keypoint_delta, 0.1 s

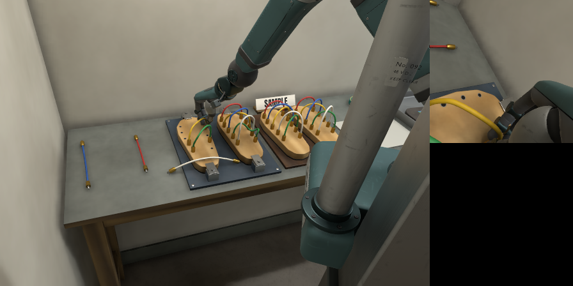R 3 555 819, 2 100 3, -70 -1 71, 0, tips 16 38 125, 21 52 124, 4 48 121. Base. Camera 612, 4 61 79, 100 -6 0

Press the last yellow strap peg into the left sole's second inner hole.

R501504501504500496498501502t500508498i499495498m500500500 B500500500
